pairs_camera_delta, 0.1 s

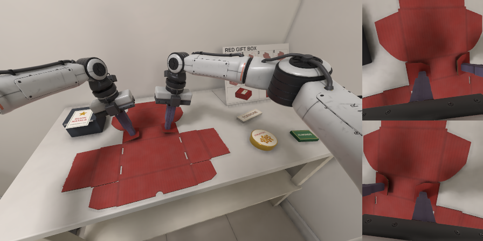R -57 22 579, -20 79 58, 95 1 32, 0. L -199 45 550, 20 73 66, 95 -32 7, 0. Base. Head -16 39. Camera 411, 0 -78 -63

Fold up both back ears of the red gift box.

R: position x=+21 y=-24 z=-14 rotation rx=+0.3 ry=+0.7 rz=-0.8 | L: position x=-20 y=-17 z=-22 rotation rx=-0.3 ry=-0.5 rz=+0.6 | base forward=+0 left=+0 turn_left=+0.0
